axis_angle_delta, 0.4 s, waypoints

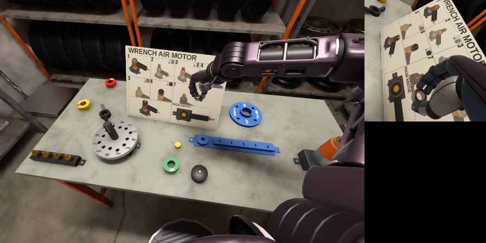R 503 -183 202, 0 0 -100, 94 35 0, 17, tips 13 24 105, 21 53 105, 5 53 105, -9 36 47, -19 35 42. Base. Camera 126 -17 582, 59 -17 -79, -28 -96 0

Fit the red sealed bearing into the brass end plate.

position: -0.1 -0.4 0.0; rotation: 0.82 -0.56 0.10 0.3; gripper: 0.2; thumb: 0.1 1.1 -0.3; index: -0.1 -0.5 -0.1; middle: 0.0 -0.3 -0.1; ring: 0.1 -0.1 0.0; little: 0.0 0.0 0.0
base: -2.9 -7.3 -2.4
